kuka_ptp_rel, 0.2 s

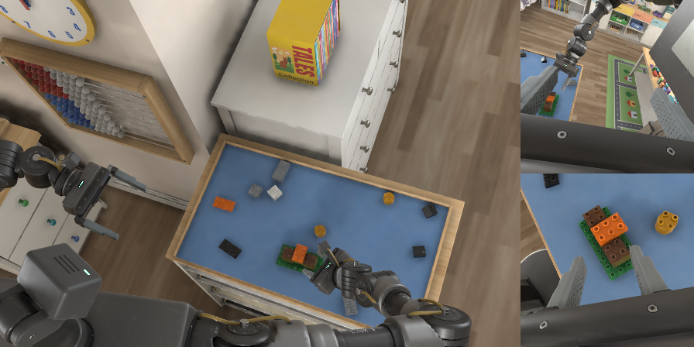R joints 34 66 -89 104 -8 -3 -135, 392 -308 104, 34 57 -75, 86 -52 0, 52. L joints 51 40 -33 136 -59 23 -93, 347 56 527, -27 -92 -28, -96 25 11, 110. Torso joints 927. Camera -5 -452 1615, 38 20 -90, 16 -98 -15

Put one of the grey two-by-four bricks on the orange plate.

R: PTP_REL {A1 -5.41, A2 2.71, A3 0.41, A4 3.03, A5 8.34, A6 -4.65, A7 2.50}
L: PTP_REL {A1 0.04, A2 -0.06, A3 -0.01, A4 0.12, A5 0.00, A6 -0.11, A7 0.13}
